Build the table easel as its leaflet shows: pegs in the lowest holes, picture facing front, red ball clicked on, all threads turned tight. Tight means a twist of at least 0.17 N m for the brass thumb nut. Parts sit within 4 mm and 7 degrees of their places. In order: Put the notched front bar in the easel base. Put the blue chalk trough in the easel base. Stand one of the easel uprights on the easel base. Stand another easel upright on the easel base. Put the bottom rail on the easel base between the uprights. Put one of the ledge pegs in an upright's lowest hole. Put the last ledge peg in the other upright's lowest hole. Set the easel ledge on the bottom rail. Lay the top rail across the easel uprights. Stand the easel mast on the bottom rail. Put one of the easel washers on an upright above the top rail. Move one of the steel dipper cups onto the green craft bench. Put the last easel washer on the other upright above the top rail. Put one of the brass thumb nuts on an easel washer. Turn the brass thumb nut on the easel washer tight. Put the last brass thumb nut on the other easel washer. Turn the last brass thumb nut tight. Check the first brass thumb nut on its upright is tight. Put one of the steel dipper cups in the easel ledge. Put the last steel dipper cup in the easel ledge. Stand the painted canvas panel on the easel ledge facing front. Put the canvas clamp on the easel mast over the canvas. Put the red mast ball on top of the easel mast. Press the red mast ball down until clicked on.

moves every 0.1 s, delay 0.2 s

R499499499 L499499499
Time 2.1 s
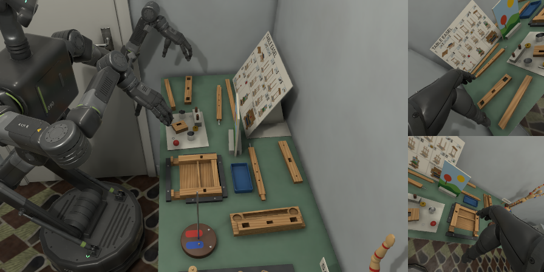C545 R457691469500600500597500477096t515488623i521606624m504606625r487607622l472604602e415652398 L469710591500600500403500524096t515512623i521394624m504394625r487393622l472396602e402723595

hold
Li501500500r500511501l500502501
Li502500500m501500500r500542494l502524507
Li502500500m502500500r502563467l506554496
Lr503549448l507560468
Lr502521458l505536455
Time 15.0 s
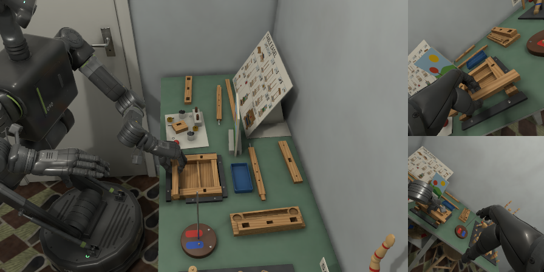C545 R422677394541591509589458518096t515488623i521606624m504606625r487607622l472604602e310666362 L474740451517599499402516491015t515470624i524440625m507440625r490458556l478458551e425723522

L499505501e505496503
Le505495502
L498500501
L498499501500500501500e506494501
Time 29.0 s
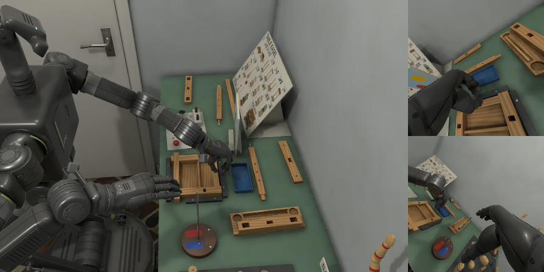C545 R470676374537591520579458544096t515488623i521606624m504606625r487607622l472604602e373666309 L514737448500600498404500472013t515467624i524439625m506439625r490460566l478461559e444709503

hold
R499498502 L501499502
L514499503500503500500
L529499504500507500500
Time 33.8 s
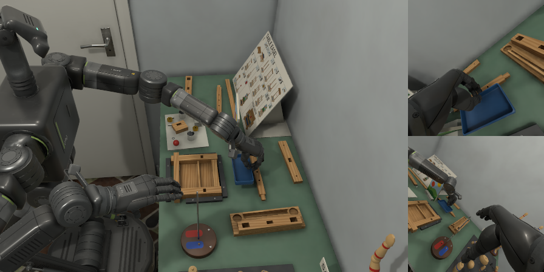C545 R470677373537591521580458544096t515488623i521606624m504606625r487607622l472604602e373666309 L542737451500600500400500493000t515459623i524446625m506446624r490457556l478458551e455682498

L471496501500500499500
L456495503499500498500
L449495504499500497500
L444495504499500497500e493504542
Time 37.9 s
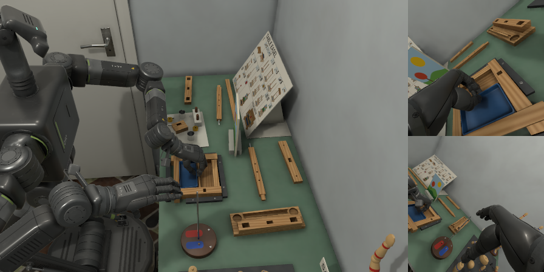C545 R470677374537591521579458544096t515488623i521606624m504606625r487607622l472604602e373666309 L493747453509600499401509491000t515460623i523447625m506446624r490457556l478458551e447694529

Lt500497499i500502499m500502499
Lt500501500i500499500m500499500
Lt500501500i500498500m500498500
Lt500501500i500498500m500498500
Lt500502500i500498500m500497500
Lt500505500i500494500m500495500r500501501l500501501
Lr500501502
Lt500504500m500497500r500502506l500501504
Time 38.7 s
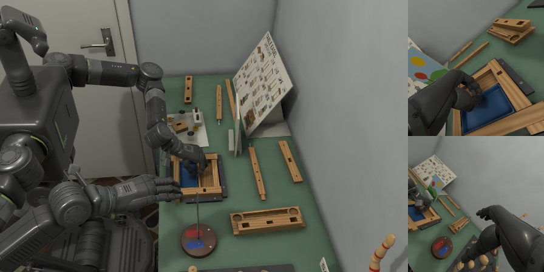C545 R470677374537591521579458544096t515488623i521606624m504606625r487607622l472604602e373666309 L493747453509600499401509491004t515462624i524444625m507443624r490457556l478458551e447694529

Lt500503501m500498501r500501504
Li500499500r500501507l501501506
Lr500501505
L500498501r500501503l501501504
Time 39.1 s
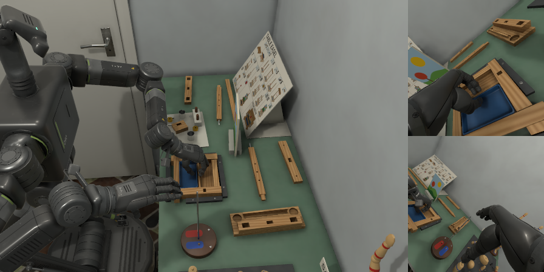C545 R470677374537591521579458544096t515488623i521606624m504606625r487607622l472604602e373666309 L493747453509600499401509491014t515468624i524439625m507439625r490459561l478460554e447694529

L500488501r500500501
L500477501r500500501e505486501
L505469504
L511470508t500502500i500497500m500498500
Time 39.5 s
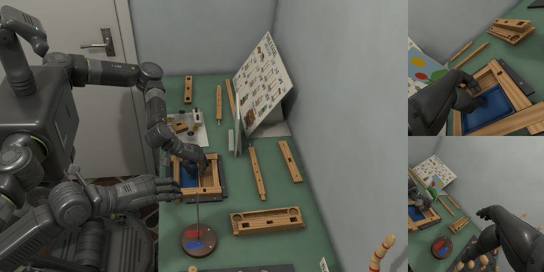C545 R470677374537591521579458544096t515488623i521606624m504606625r487607622l472604602e373666309 L493746453509600499401509491016t515469625i524438625m507438625r490460565l479461559e447694529

L524480515500500501500t500507500i500493500m500493500
L534493521500500502500t500502500i500498500m500498500
L537500522500500502500t500506500i500495500m500494500
L530502519t500508500i500492500m500492500e500494504
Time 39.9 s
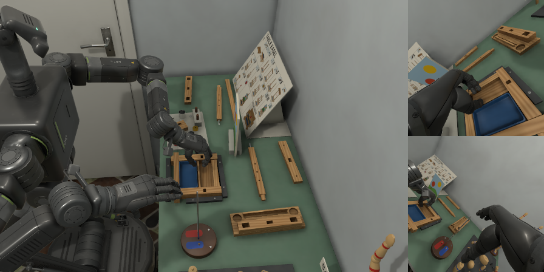C545 R470677373537591521579458544096t515488623i521606624m504606625r487607622l472604602e373666309 L497735455509600499401509491021t515471625i524435625m507435625r490460566l479461560e448687531

L518500511500500500500
L507500505i500496500
hold
hold
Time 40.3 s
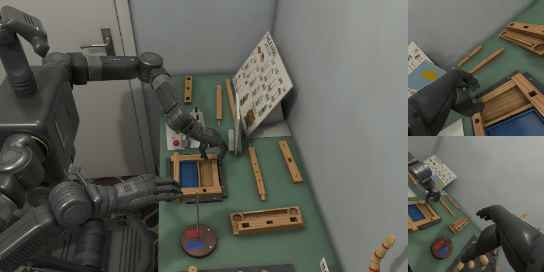C545 R470677374537591521579458544096t515488623i521606624m504606625r487607622l472604602e373666309 L509736462507600499401507491038t515479625i524427625m507427625r490460566l479461560e448685533

hold
L499499501
hold
hold
L499499500
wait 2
L499499501 B500496500
B500486499
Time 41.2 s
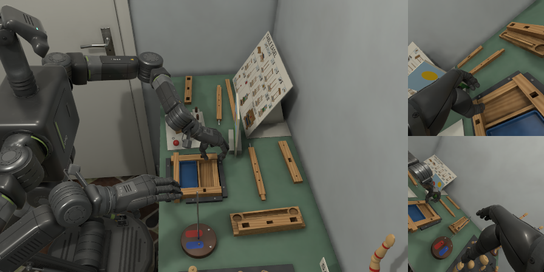C545 R470677374537591521579458544096t515488623i521606624m504606625r487607622l472604602e373666309 L509736462507600500401507491040t515481625i524426625m507425625r490460566l479461560e448685533

B500472499
B501461498
B501455498
B501457498
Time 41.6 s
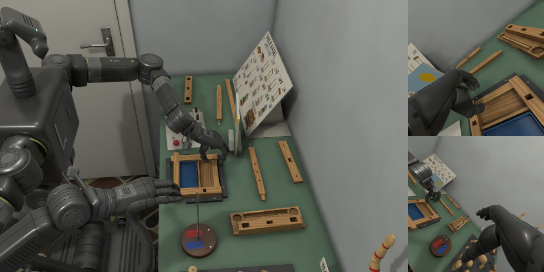C545 R470676370537591520580458544096t515488623i521606624m504606625r487607622l472604602e373666304 L509736458507600499401507491040t515481625i524426625m507425625r490460566l479461560e449685527

B500464499
B500478499
hold
hold
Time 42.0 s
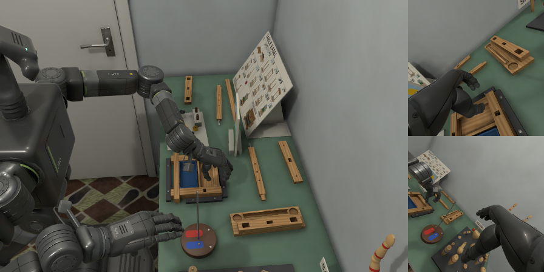C545 R472677347537591521580458543096t515488623i521606624m504606625r487607622l472604602e374666286 L511736436507600500401507492040t515481625i524426625m507425625r490460566l479461560e451685509

hold
hold
hold
hold
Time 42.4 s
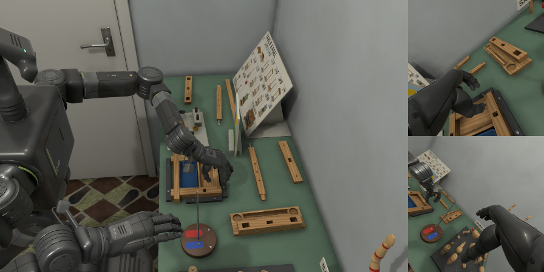C545 R471676349537591520580458544096t515488623i521606624m504606625r487607622l472604602e375666284 L511736437507600499401507492040t515481625i524426625m507425625r490460566l479461560e450685508

hold
hold
hold
hold
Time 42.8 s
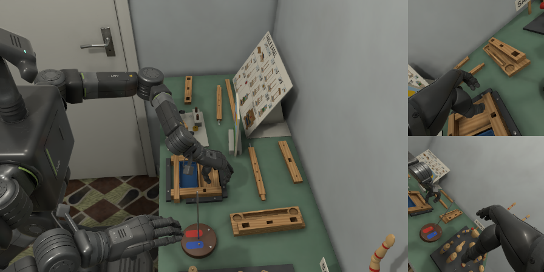C545 R472677347537591521580458543096t515488623i521606624m504606625r487607622l472604602e374666284 L511736435507600500401507492040t515481625i524426625m507425625r490460566l479461560e451685507

hold
L511500506
L524501514500500501500
L536502521500500502500
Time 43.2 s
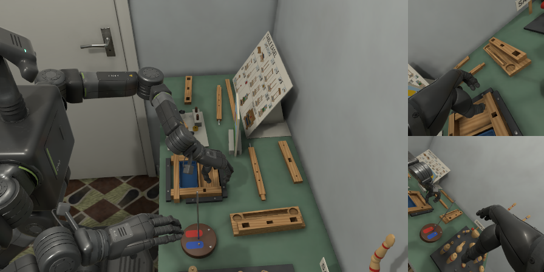C545 R472677347537591520580458543096t515488623i521606624m504606625r487607622l472604602e374666284 L511736436507600499401507492040t515481625i524426625m507425625r490460566l479461560e451685507

L542502525500500502500
L545503526500500502500
L546503527500500502500e506494487
L545502526500500502500e508493482
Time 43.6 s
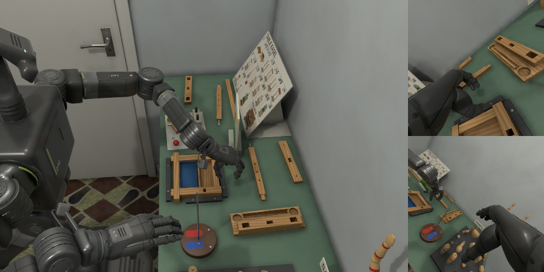C545 R472677347537591520580458543096t515488623i521606624m504606625r487607622l472604602e374666284 L523737442505600500400505492040t515481625i524426625m507425625r490460566l479461560e451685506

L544502525500500502500
L540507523
L533512519500500501500
L519518512
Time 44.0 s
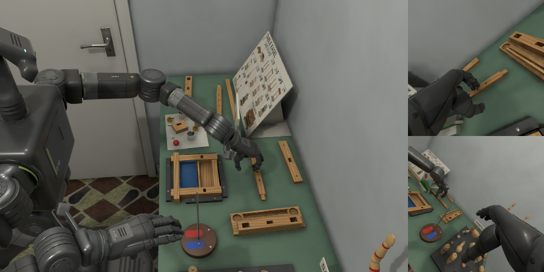C545 R472677347537591520580458543096t515488623i521606624m504606625r487607622l472604602e374666284 L541738452501600500400501492040t515481625i524426625m507425625r490460566l479461560e454683499

L507520505
L500514501
L499506501
hold
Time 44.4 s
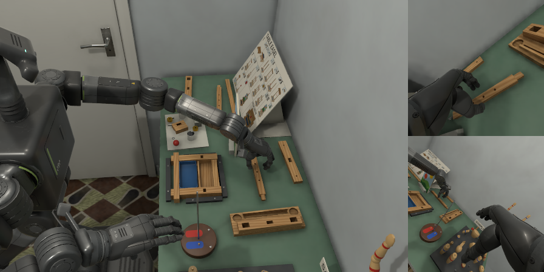C545 R472677347537591520580458543096t515488623i521606624m504606625r487607622l472604602e374666284 L550744457499600500400499492040t515481625i524426625m507425625r490460566l479461560e455685490

hold
hold
hold
L499505500
L499511501
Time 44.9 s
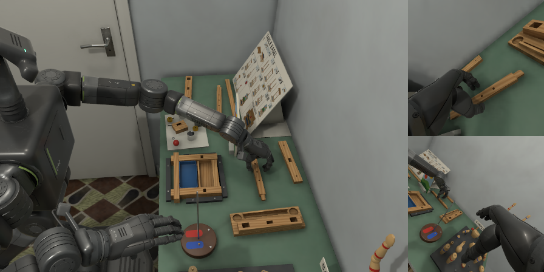C545 R472677347537591520580458543096t515488623i521606624m504606625r487607622l472604602e374666284 L550746457500600500400500492040t515481625i524426625m507425625r490460566l479461560e455686490

L499513501
L499509501
L499505501500500499500
hold
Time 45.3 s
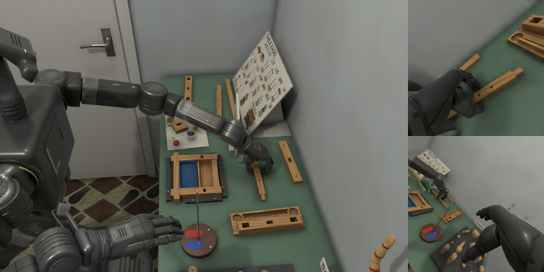C545 R472677347537591520580458543096t515488623i521606624m504606625r487607622l472604602e374666284 L550750457500600500400500492040t515481625i524426625m507425625r490460566l479461560e455688489

hold
Lt500495500i500502500m500503500
Lt500493500i500504500m500505500
Lt500493500i500504500m500505500
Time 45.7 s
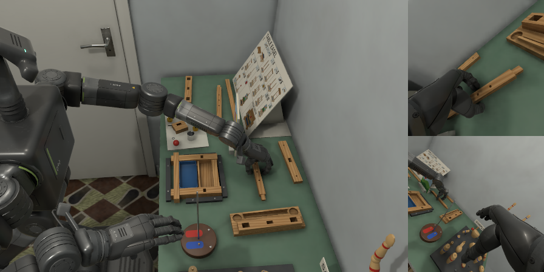C545 R472677347537591520580458543096t515488623i521606624m504606625r487607622l472604602e374666284 L550751457501600500400501492040t515481625i524426625m507425625r490460566l479461560e455689489

Lt500494500i500504500m500505500
Lt500495500i500504500m500505500
Lt500495500i500504500m500505500
Lt500495500i500504500m500505500
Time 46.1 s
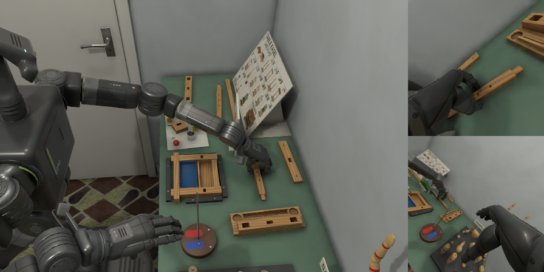C545 R472677347537591520580458543096t515488623i521606624m504606625r487607622l472604602e374666284 L550751457501600500400501492026t515472625i524431625m507432625r490460566l479461560e455689489

Lt500497500i500504500m500505500
Lt500500499i500504500m500500499
Lt500494498i500501499m499503498
Lt501485496i499504499m499506498r500500498l500499498
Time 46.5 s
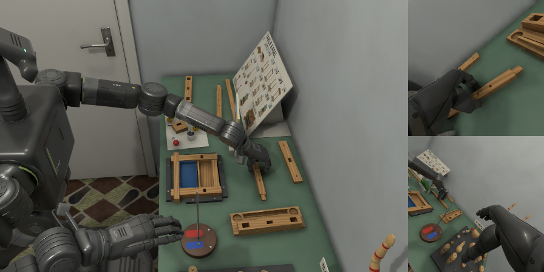C545 R472677347537591520580458543096t515488623i521606624m504606625r487607622l472604602e374666284 L550751457501600500400501492019t515470625i524435625m507436626r490460566l479461560e455689489

Lt502477493i499507498m499510497r500500497l500500497
L499498500t503477492i499510497m500511496r500500497l501500497
L499494501m500512495r500500497l501499497
L500489501t502479492r500500497l501499498
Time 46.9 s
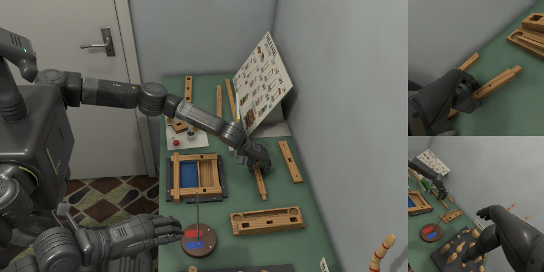C545 R472677347537591520580458543096t515488623i521606624m504606625r487607622l472604602e374666284 L550751457501600500400501492017t515467624i524435625m506436626r490460564l479461557e455689489

L500481501i498510497r500500497l500500498
L499476500r500500497l500500498
L499473500
L499474500r500499497l500499498e502485506
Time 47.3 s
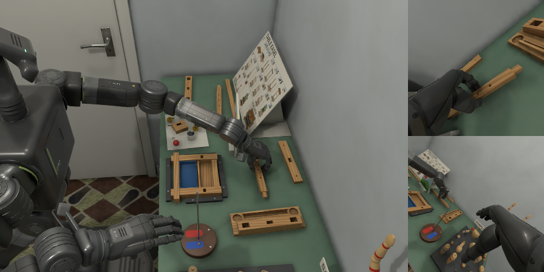C545 R472677347537591520580458543096t515488623i521606624m504606625r487607622l472604602e374666284 L550747457501600500400501492016t515467624i524436625m507436626r490460560l479460554e455687490

L499483501
hold
Lr499499499l500499499
hold
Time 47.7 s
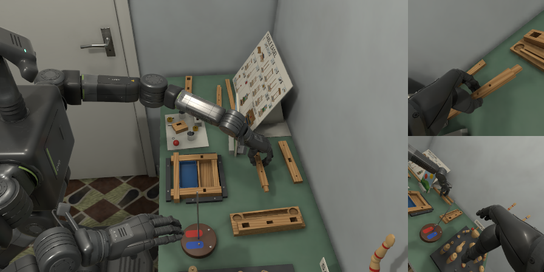C545 R472677347537591520580458543096t515488623i521606624m504606625r487607622l472604602e374666284 L550739457501600500400501492016t515467624i523435625m507436626r490459557l479459552e456682492

hold
L492490495504504496500r500498499
L485482489509509491500
L480476485511511487500
L479476485511511487500
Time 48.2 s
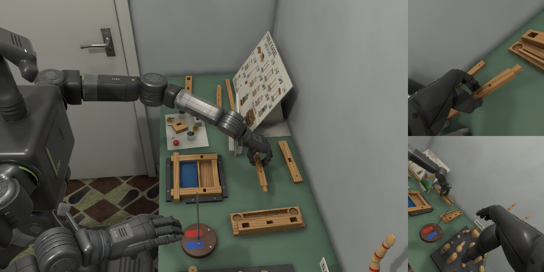C545 R472677347537591520580458543096t515488623i521606624m504606625r487607622l472604602e374666284 L549737456504600503400504495016t515467624i523435625m507436626r490457556l478458551e455682494

L480476485511511487500
L480477485512512487500
L480478485512512487500
L480477485512511487500
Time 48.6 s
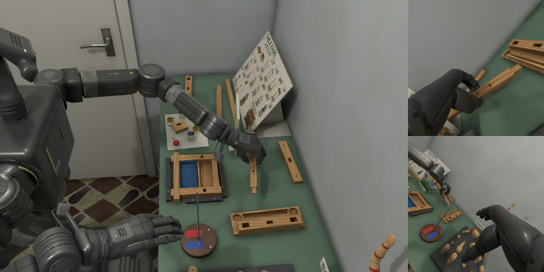C545 R472677347537591520580458543096t515488623i521606624m504606625r487607622l472604602e374666284 L542728450523596517403521512016t515467624i523435625m507436626r490457556l478458551e453679503

L480478485512511488500e499488507
L480480487512511488500
L480483488511511488500
L479485489512511488500
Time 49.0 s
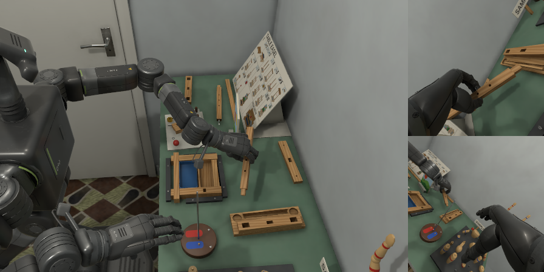C545 R472677347537591520580458543096t515488623i521606624m504606625r487607622l472604602e374666284 L535719445542586527411534531016t515467624i523435625m507436626r490457556l478458551e452676507

L478487490512511488500
L478490492512511488500
L478494493513511488500
L478496494513511488500e497497507
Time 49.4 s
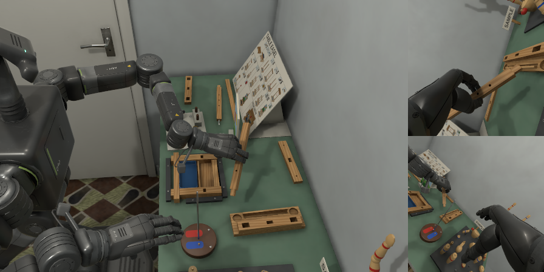C545 R472677347537591520580458543096t515488623i521606624m504606625r487607622l472604602e374666284 L528713440560573532424541550016t515467624i523435625m507436626r490457556l478458551e451674510

L477497495513511488500e498496504
L477498496513510489500t501480493
L478499497514510489500
L480500497514511489500
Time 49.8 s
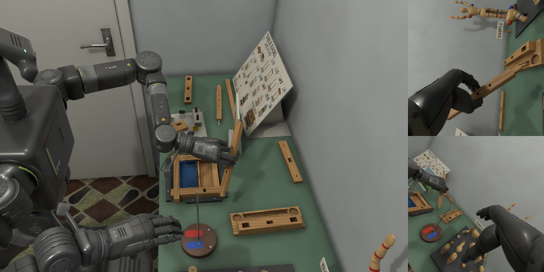C545 R472677347537591520580458543096t515488623i521606624m504606625r487607622l472604602e374666284 L520711438576556533440542568016t515467624i523435625m507436626r490457556l478458551e450673513

L481500498514511489500
L481500498513511490500
L482499498514511490500
L483499498514511490500e497493506
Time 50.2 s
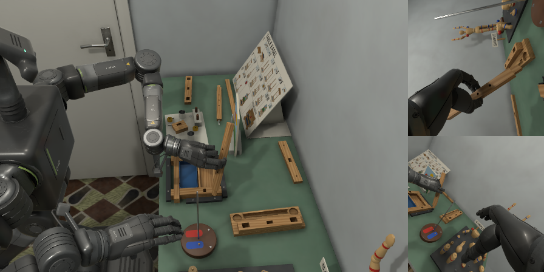C545 R472677347537591520580458543096t515488623i521606624m504606625r487607622l472604602e374666284 L512711436588538530456535583017t515467624i523436625m507436626r490457556l478458551e449673515

L484500499514511490500e498490504
L485500499514511490500e497491506
L486499500514511491500
L486499500514511491500
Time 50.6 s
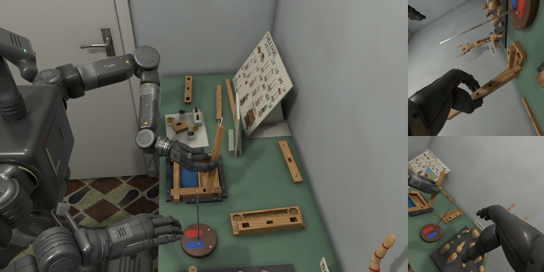C545 R472677347537591520580458543096t515488623i521606624m504606625r487607622l472604602e374666284 L506710435596520522474523594017t515467624i523436625m507436626r490457556l478458551e448670518

L486501500515511490500
L487505500514511491500e495500507
L490512500511508493500e494512509
L494518501507505496500
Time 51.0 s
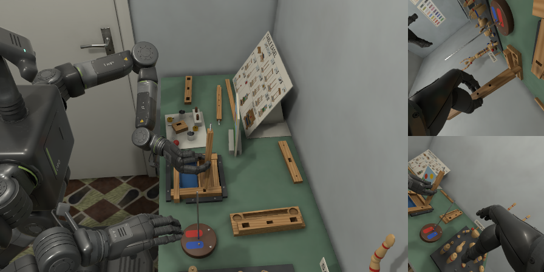C545 R472677347537591520580458543096t515488623i521606624m504606625r487607622l472604602e374666284 L501710434599504509490506599017t515467624i523436625m507436626r490457556l478458551e446668521

L497515501
L499507501501501499500
hold
hold
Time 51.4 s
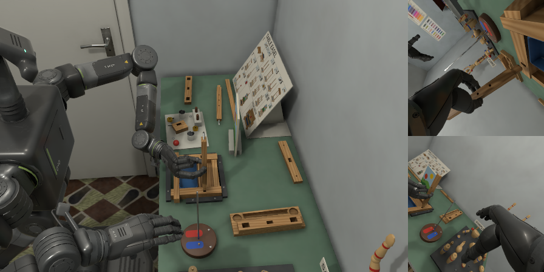C545 R472677347537591520580458543096t515488623i521606624m504606625r487607622l472604602e374666284 L498715433600498503497498600017t515467624i523436625m507436626r490457556l478458551e444672523

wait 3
L501499502
hold
L501499501
hold
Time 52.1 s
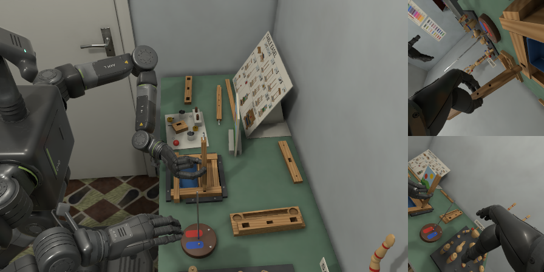C545 R472677347537591520580458543096t515488623i521606624m504606625r487607622l472604602e374666284 L499715433600498503497498600017t515467624i523436625m507436626r490457556l478458551e444673523

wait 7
L500503502
L500506502500500501500
L500507502
L500505501
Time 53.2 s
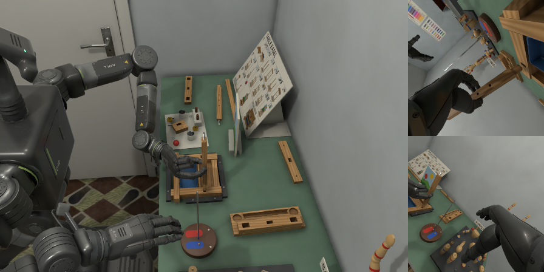C545 R472677347537591520580458543096t515488623i521606624m504606625r487607622l472604602e374666284 L499715433600498503497498600017t515467624i523436625m507436626r490457556l478458551e444673523

L500505501
L500505501
L500506501
L499507501t500480493
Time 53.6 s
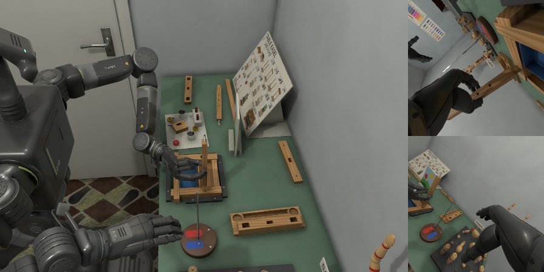C545 R472677347537591520580458543096t515488623i521606624m504606625r487607622l472604602e374666284 L499718434600499503497498600017t515467624i523436625m507436626r490457556l478458551e444675523

L499508501
L500507501e502504496
L500505501e502501497
hold
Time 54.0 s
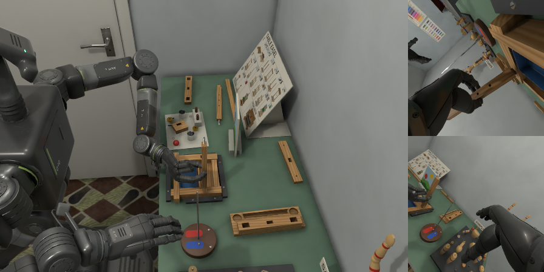C545 R472677347537591520580458543096t515488623i521606624m504606625r487607622l472604602e374666284 L498721434600499503497498600017t515467624i523436625m507436625r490457556l478458551e444677522

hold
L500500501
hold
Lt500490497i500505498m499506498
Lt501500500i500501500m500501500
Lt500501500i500499500m500499500
Lt500501500i500498500m501498500
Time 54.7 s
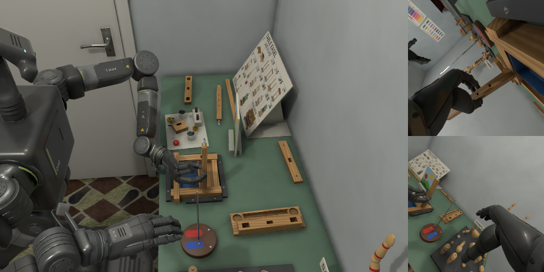C545 R471677347537591520580458543096t515488623i521606624m504606625r487607622l472604602e374666284 L499722434600499503497498600018t515469625i524435625m506436626r490457556l478458551e444677522

Lt500501500i500498500m500498500
Lt500502500i500497500m500497500
Lt500509500i500492500m500493500r500502503l500501501
Lt500511499i500491500m500492499r500503504l501502505
Li500494500r500502506l500501504
Lt501505500i500499500l500501502
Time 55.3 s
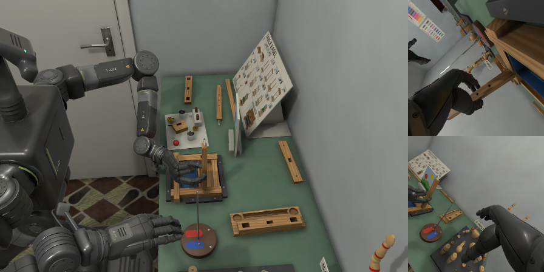C545 R472677347537591520580458543096t515488623i521606624m504606625r487607622l472604602e374666284 L499722434600499503497498600028t514473625i524430625m507431626r490458557l478459551e444677522

Ll500500502
Lr500500502
Lr500500502
Lr500500502l500500502
L492498501r500500502e496506504
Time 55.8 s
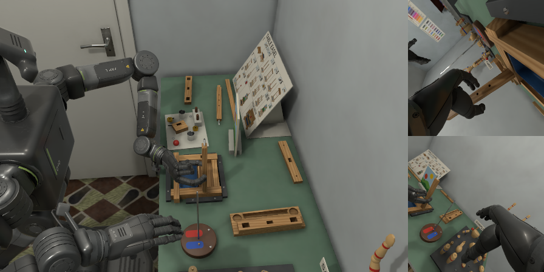C545 R472677347537591520580458543096t515488623i521606624m504606625r487607622l472604602e374666284 L499722434600499503497498600042t515482624i524425625m507425625r490460563l478460557e444677522

L479496500r500500502e491513509
L470495504498498501500l501500501
L468494511496497503500
L479497521493494506500
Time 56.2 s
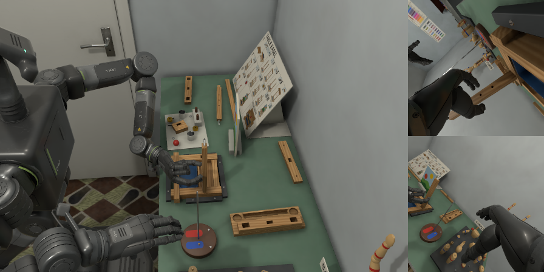C545 R472677347537591520580458543096t515488623i521606624m504606625r487607622l472604602e374666284 L494721433600499503497498600042t515482624i524425625m507425625r490460566l478460558e443679523

L494501532491491509500l500501501e483499521
L507503539489489511500e481495522
L512504542488488512500e479494523
L513504543487488512500t500499500e477493523
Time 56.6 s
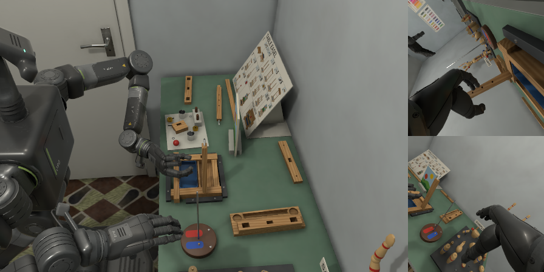C545 R471677347537591520580458543096t515488623i521606624m504606625r487607622l472604602e374666284 L487721443599509512487507599042t515482624i524425625m507425625r490460566l479461560e437682530

L513505543487488512500
L513504543487488512500
L513504542488488512500
L513504543488488512500
